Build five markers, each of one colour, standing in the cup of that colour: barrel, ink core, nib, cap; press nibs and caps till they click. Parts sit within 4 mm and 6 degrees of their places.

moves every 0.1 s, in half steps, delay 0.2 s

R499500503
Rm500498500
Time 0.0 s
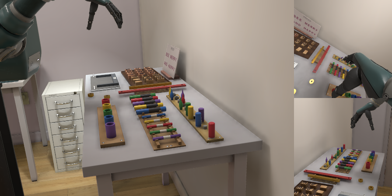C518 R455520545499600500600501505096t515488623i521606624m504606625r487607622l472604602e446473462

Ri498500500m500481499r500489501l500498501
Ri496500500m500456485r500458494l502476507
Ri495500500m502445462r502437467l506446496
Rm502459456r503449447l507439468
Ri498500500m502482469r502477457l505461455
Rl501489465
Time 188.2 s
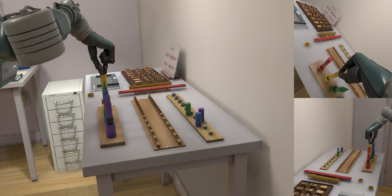C518 R457554498501600500581500559000t515541624i516553626m506544569r490540562l479539555e441515400

R496524499
R496512499t501505497i501493497m500500501r500500501l501500500
R500498500t501493499i500506499m499500505l500500503
R524486496t501486500i499515500m499499507r500501505l500499503e494488494
R551478494t500485500i498517500m500500506r500500504l500500505
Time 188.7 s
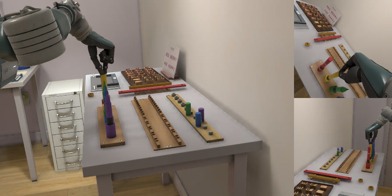C518 R456554498500600499581501559000t515540624i516552626m507544567r490540560l479540553e441514401

R575490491i499512500m500500502r500500504l500500504
R591510488t499496500i499504500m500501501
R596524486t500499500m500500501r500500502
R595530489
R593532489e506520506
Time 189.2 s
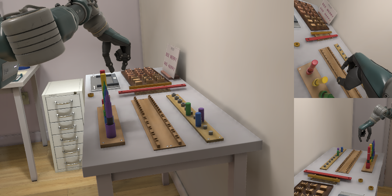C518 R472553496499600499581502559016t515525624i515569625m506543573r490540565l479539559e441515400

R595532489e507516510
R595534489e511520515
R593536489501500497500e516524522
R591538488
R589542488
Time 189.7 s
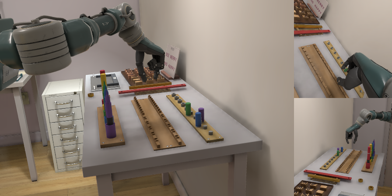C518 R501562492498600499581502559016t515525624i515569626m506543574r490540566l479539559e444521404

R585542490
R575542493
R553534496
R529526499
R510514499
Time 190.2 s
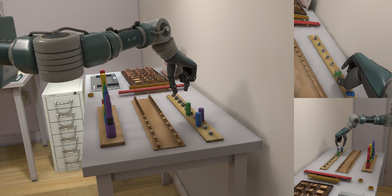C518 R522573489499600500581501559016t515525624i515569626m506543574r490540566l479539559e448527412

hold
hold
R497498503
hold
R497506503
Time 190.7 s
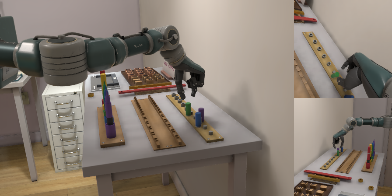C518 R526577488499600500581501559016t515525624i515569626m506543574r490540566l479539559e449529414

R497516503
R499528503
R499536503500502500500e502514506
R497532503e501510504
R496522501
R498510501
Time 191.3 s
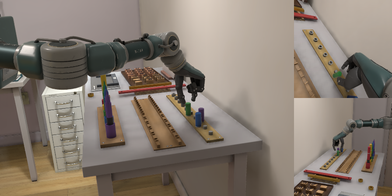C518 R526583489499600500581501558016t515525624i515569626m506543574r490540566l479539559e449532415

hold
hold
Rt500502501i500496500
Rt500504500i500494500
Rt500505500
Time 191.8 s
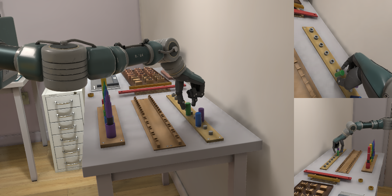C518 R526585488499600500581501558016t515525624i515569626m506543574r490540566l479539559e449532415

Rt500505500i501494500
Rt500504500i501494500
Rt500504500i501494500
Rt500501499i500498499
Rt501506498i501494498m500500499r500500499l500500499
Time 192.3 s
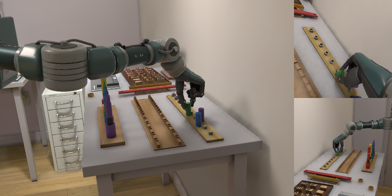C518 R526585488499600500581501558007t515530625i516561626m506543574r490540566l479539559e449532415

Rt501510497i501491496m500500497r500500497l500500497
Rt501511497i501490497l501500497
R496496501m500500497r500500497
R496484501m500500497r500500497l501501498
R494468502m500500497l500500498
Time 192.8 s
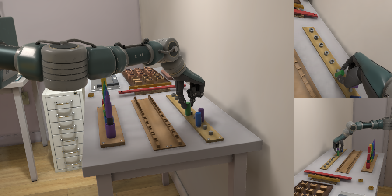C518 R526585488499600500581501558005t515531624i516559625m506543572r491540563l479539557e449532415

R477448501m500500497r499500497l500500498
R456434499m500500497r499500497l500500498
R436430497
R422438498m500500497r500501497l500501498e477466455
R413442498
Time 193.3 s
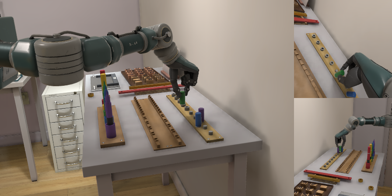C518 R520573488500600500581500558005t515531624i516559625m507544567r490540559l479540554e448528411

R411444497m500500497l500501498
R408448496
R408450496m500501498r500502499l500501499
R406454496499498503500e472472465
R404456495
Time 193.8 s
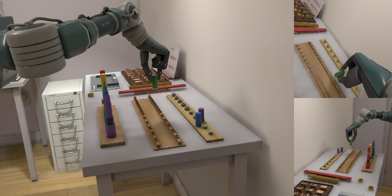C518 R495557486500600500581500558005t515531624i516559625m507544564r490541556l478541551e439519397

R402460496
R402464496
R404474495
R412484493
R431494495
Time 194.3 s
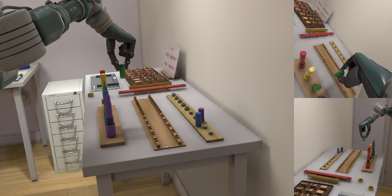C518 R469547484500600499581500559006t515531624i516559625m507545563r490543556l478542551e432514389

R455502498
R479504500
R492502502
hold
hold
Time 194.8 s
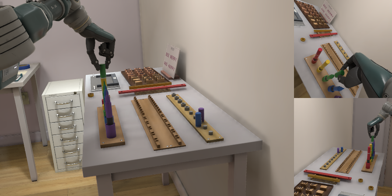C518 R459547482499600499581501559006t515531624i516559625m507545563r490543556l478542551e430513387

R499500503501500497500
R499502503503500495500e492496494
R496508501503500495500e489504487
R496514501503500495500e491508490
R499522503
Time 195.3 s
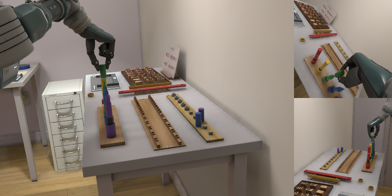C518 R459548483501600501581498559006t515531624i516559625m507545563r490543556l478542551e429513386

R499526503
R497530503
R498530501t501507499i501493498
R498526501t500502499i500498499
R497520503t500499500i500501500
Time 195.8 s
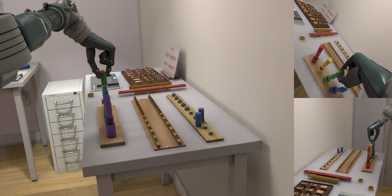C518 R459555483503600501581497559006t515531624i516559625m507545563r490543556l478542551e428517385

R497510503t500499500i500501500
Rt500498500i500502500
Rt500498500i499502500
Rt500497500i499503500
R499496503t500499500i499504500m500499503r500499502l500499502
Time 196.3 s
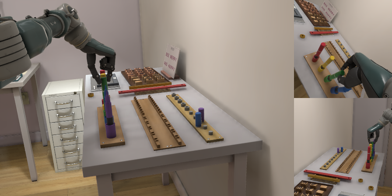C518 R459558483503600502581497559010t515529624i515562626m507545563r490543556l478542551e428518385

R499486503499500503500t500501500i500503500m500497504r500499504l500499503
R498476501497500503500t500503500i500496500m499499511r500498510l501498508
R498474501497500503500t501505500i501494500l501498507
R498476501497500503500i501494500
R498486501497500503500t500504500i501494500m500501502
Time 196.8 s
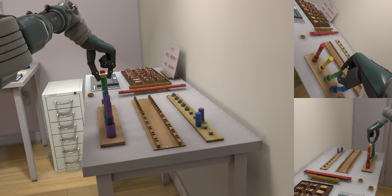C518 R459554482501600500581499559007t515530624i515562626m506543573r490540565l479539558e429516386

Rt500504500i501494500
R499500503i501494500
R499502503t500504500i501494499
R499504503t500504500i500496499
R499506503t500504500
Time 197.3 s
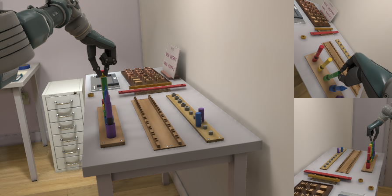C518 R459552482499600499581501559000t515536624i517553626m506544574r490540566l479539559e429515386

R497508503t500504500
R497510503t500505500i500499500
R496516501t500503500i500500501
R498520501t500505498i500496499m500500498r500500498l500500499
R497526499t501510497i502491497m500500497r500500497l500500498
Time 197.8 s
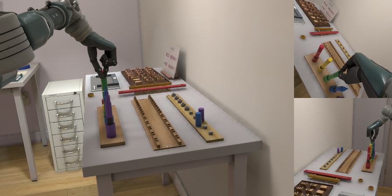C518 R459553483500600499581500559000t515539625i517551625m506544574r490540566l479539559e430516386

R497530499t501511497m500500497l501500497
Rm500500497r500500497
Rt500506499i500499500m500500497l500501498
Rt499504499i499500500m500500499r500500499l500501500
Rm500500502r500500502l500500502
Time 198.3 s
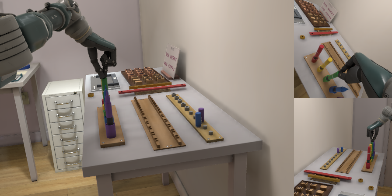C518 R459554483501600500581499559000t515539625i518550625m506544570r490540562l479539556e429516386

R496526499t500504499m500500503l500500502
R496514499t500500499i499504501l500500502
R501500497t500492500i498515502m500500502r500500502
R527488493499500503500t500487499i498517500m500500502l500500501
R555480487t500488499i498519500l500500501
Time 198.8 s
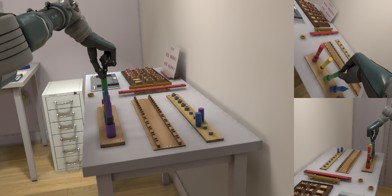C518 R460553482500600499581501559000t515537625i516553626m506544573r490540564l479540558e429516386

R577492479i499512499e497500499
R591512475i500504499e499510498
R597524475e505518503
R597528475e508518506
R595532476e515518514
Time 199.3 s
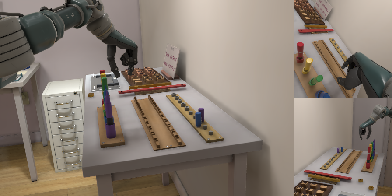C518 R478553477499600499581502559016t515526624i515569626m506544574r490540566l478540559e429517386

R595534476e518518517
R595534476
R593536476
R591538477
R591540477
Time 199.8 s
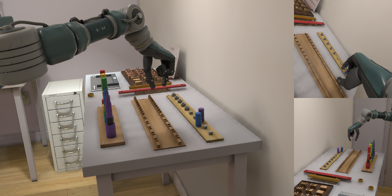C518 R507564470498600499581502559015t515525624i515568625m506544574r490540566l478540559e436522392

R588542478
R578542481
R555536487
R532526494e513506521
R510512499e507502510
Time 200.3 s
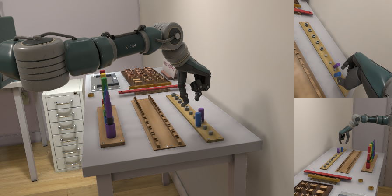C518 R529575464498600500581501559015t515525624i515568625m506544574r490540566l478540559e443529402

R501500502
hold
hold
R499508503
R498518501
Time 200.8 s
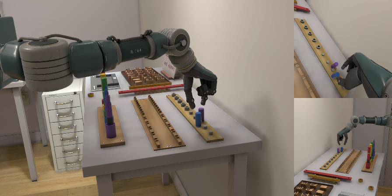C518 R531576464499600500581501559015t515525624i515568625m506544574r490540566l478540559e443529403

R498528501
R498534501502502499500
R499532503
R499522503500500500500
R499510503
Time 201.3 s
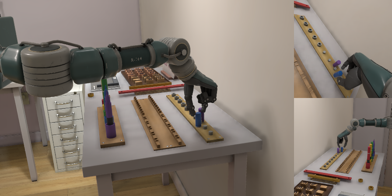C518 R531584464499600501581500558015t515525624i515568625m506544574r490540566l478540559e443532403

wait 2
Rt501501500i500498500
Rt501504500i500496500
Ri500496500
Ri500495500
Rt500503500i500495500
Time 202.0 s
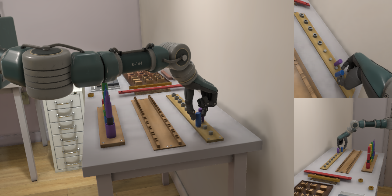C518 R531585464499600500581501559012t515528624i515566625m506544574r490540566l478540559e443533404

Ri500495500
Rt499503500i500495500
Rt499499500i500498499
Rt500504499i501495498m500500499r500500499
Rt501509498i501492497m500500497r500500497l500500497
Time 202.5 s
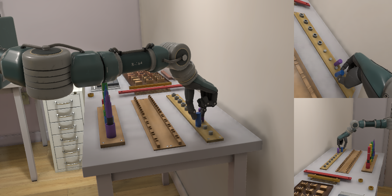C518 R531585464499600500581501559007t515530624i515560626m506544574r490540566l478540559e443533404

R497496503t501510497l501500497
R497484503t501510498i501492498m500500497r500500497
R494468502m500500497r500500497l501501498
R476448504m500500497l500500498
R454434506i501491497m500500497r500500497l500500498e481466468
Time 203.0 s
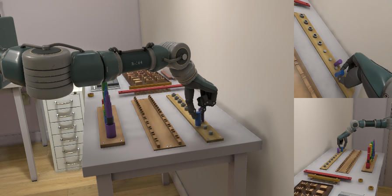C518 R531583464499600500581501559005t515531624i516559625m506544571r490540562l479540556e443532403

R433430509m500500497r500500497l500500498
R420436511
R411442512m500500497r500501498l500501498
R409444510
R407446511
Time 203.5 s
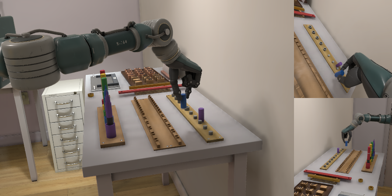C518 R516567465500600500581500558005t515531624i516559625m506544567r491540558l479540553e436524392

R407450511t502509497m500501498r499501499l500501499
R404454510498498501500e464474467
R402456510
R400458509m500500499r500501499l500500499
R402464508
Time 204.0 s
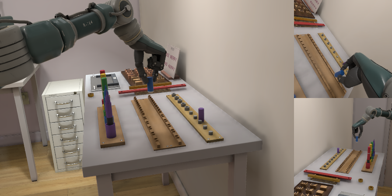C518 R491554467500600499581500559006t516531624i516559625m506545563r490542557l478542552e426518383

R403472506
R409482504
R431494501
R456502499
R477504501
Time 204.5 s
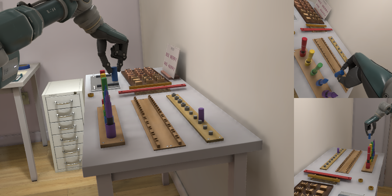C518 R468547468500600499581500559006t516531624i516559625m506545563r490542556l478542551e419516378

hold
hold
hold
R500502500502500499500
R502508499504500499500
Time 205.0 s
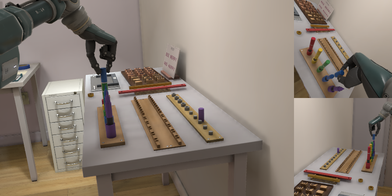C518 R462547468499600499581501559006t516531624i516559625m506545563r490542556l478542551e417516376

R500520500e487506492
R499528503e489506491
R499532503
R499532503t500507498i501494498
R497528503t500502499i500498499
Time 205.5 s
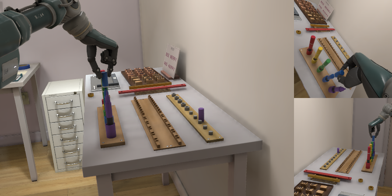C518 R463551467500600501581500559006t516531624i516559625m506545563r490542556l478542551e415517375

R497522503t500499500i500501500
Rt500499500i500501500
R498504501t500498500i500502500
Rt500498500
Rt500497500i499503500
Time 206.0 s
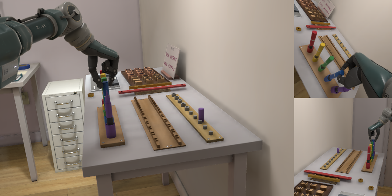C518 R462558468500600501581500559008t516530624i516561625m506545563r490542556l478542551e415520375

R499496503t500499500i499503500m500500502r500498502l500499501
R499486503t500501500m500499506r500498506l501498506
R497476503498500501500i500497500m500498511r500498510l501498509
R496472501496500501500t499504500i500495500
R496476501
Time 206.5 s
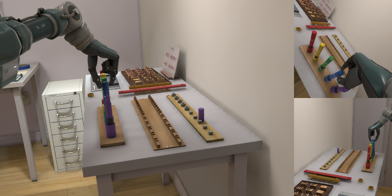C518 R463556467500600501581500559011t516528624i515565625m507544567r490540560l478540554e415519375

R497486503t500503501i501495500l500500501
R497496503t500503501i501495500
R499502503t500503500i501495500
Rt500505500i501495500
R498504501t500506500i500495500
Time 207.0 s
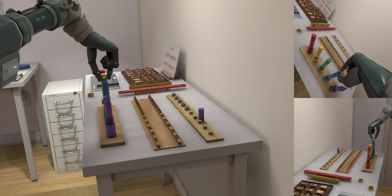C518 R462552467499600499581501559003t515532625i516558626m507543574r490540566l479539560e416517376

R496504501i500496500
R497508503t500505500
R499510503i500498499
R499514503t500506498i501494498m500500499r500500499l500500499
R498520501t501511496i502490496m500500497r500500497l500500497
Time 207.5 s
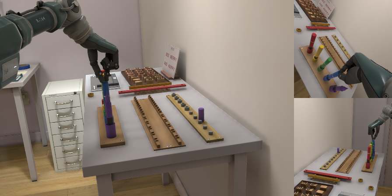C518 R462553467499600500581501559000t515539625i517551626m507543574r490540566l479539560e416518376

R496524501499500503500t501513495i502488496l501500497
R496528499m500500497r500500497
Ri502489496m500500497r500500497l501501498
R496528499m500500497l501500498
Rm500500497r500500497l500500498
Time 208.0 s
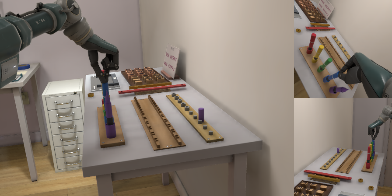C518 R463554468500600501581499559000t515539625i517548625m507543570r490540563l479539557e416519375

Rm500500497r500500497l500500498
R496524499
R496512499t500507497i500497498m500500501r500500501l501500500
R500496500t500495499i498512502m500500505l500500502
R527482504t500488500i498518501m500500506r500501505l500499505
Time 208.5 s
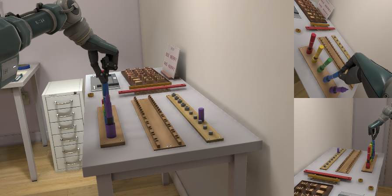C518 R463554468500600501581499559000t515539625i518548625m507543566r490540559l479540554e416519375

R557474507t500488500i497520502m500500506r500500505e526488517
R583486509i498516500r500501503l500500504e535488524
R595506509i499506499r500500502
R602520509l500500501
R602524509
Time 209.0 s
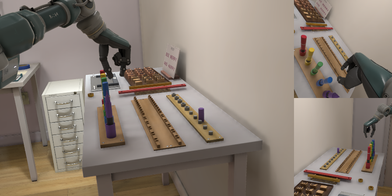C518 R476551469498600500581502559015t515526624i515569627m507543574r490540565l479539559e424517381

R599528508
R599532508
R599534508e542514545
R599536508501502497500e541514548
R597538509e542516554
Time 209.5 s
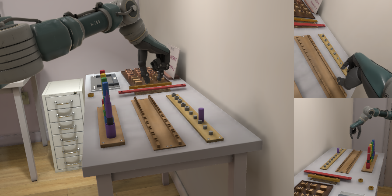C518 R504558471498600500581502559016t515525624i515568625m507543574r491540565l479539560e436521393

R593544508
R587550508
R576552507
R550546505
R524536503
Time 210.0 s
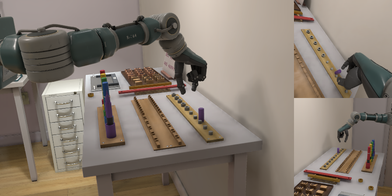C518 R529570473498600500581501559016t515525624i515568625m507543574r491540565l479539560e447526409

R507518502
hold
hold
hold
R498508501
